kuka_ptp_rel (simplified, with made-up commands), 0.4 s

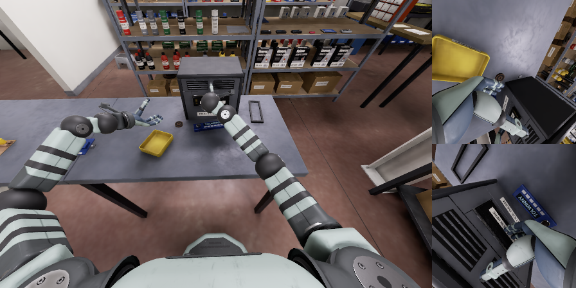R joints 64 -2 139 64 12 68 50, 730 -1 178, 100 6 8, 8 -1 -100, 81, tips 12 -10 103, 18 89 104, 4 92 105, -10 90 103. L joints 64 59 129 90 45 0 76, 644 259 165, 81 -56 15, -12 9 99, 81, tips 12 11 103, 18 -89 104, 3 -90 105, -11 -90 102. Torso joints 692. Base. Camera 116 -1 569, 62 -2 -78, -4 -100 0

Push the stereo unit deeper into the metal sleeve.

R: PTP_REL {A1 -4.56, A2 2.04, A3 6.16, A4 11.63, A5 6.40, A6 7.33, A7 -1.89}
R: SET_middle({middle_x -0.8, middle_y -1.5, middle_z -0.3})
L: PTP_REL {A1 2.65, A2 -0.17, A3 -3.94, A4 4.57, A5 -2.03, A6 4.14, A7 4.38}
SET_base({forward 0.9, left 0.0, turn_left 0.02})
